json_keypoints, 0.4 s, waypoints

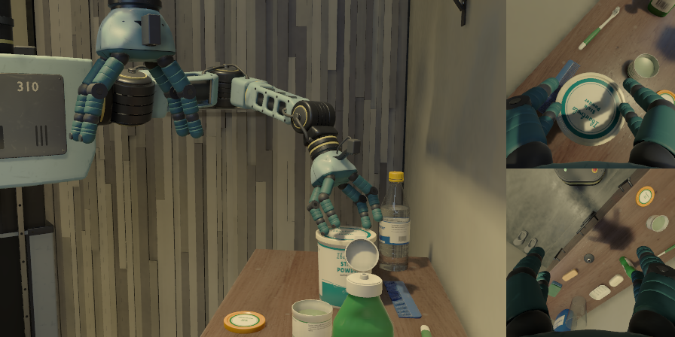R 497 86 340, 0 0 -100, 0 100 0, 112, tips 19 -66 131, 19 66 131, -19 66 131, -19 -66 131. L 421 514 154, 55 -5 -84, -10 -99 0, 80, tips 19 48 131, 19 -48 131, -19 -48 131, -19 48 131. Camera 1068 -141 372, -82 56 -13, 56 83 0
{"right": {"points": [497.5, 86.6, 460.2, 497.2, 20.5, 340.3, 497.2, 152.2, 340.1], "thumb": [18.6, -65.8, 131.2], "index": [18.6, 65.7, 131.2], "middle": [-18.6, 65.7, 131.2], "ring": [-18.6, -65.7, 131.2]}, "left": {"points": [355.4, 521.0, 254.3, 415.9, 464.9, 153.9, 426.1, 563.9, 154.1], "thumb": [18.6, 48.1, 131.1], "index": [18.6, -47.7, 131.1], "middle": [-18.6, -48.5, 131.0], "ring": [-18.6, 47.9, 130.8]}}

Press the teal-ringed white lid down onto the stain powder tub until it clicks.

{"right": {"points": [496.9, 85.8, 460.0, 496.5, 19.7, 340.1, 496.5, 151.4, 339.8]}, "left": {"points": [355.6, 520.8, 235.7, 415.3, 464.2, 134.9, 425.7, 563.9, 134.9], "thumb": [18.6, 48.3, 131.1], "index": [18.6, -48.0, 131.4], "middle": [-18.6, -48.4, 131.4], "ring": [-18.6, 49.0, 131.5]}}
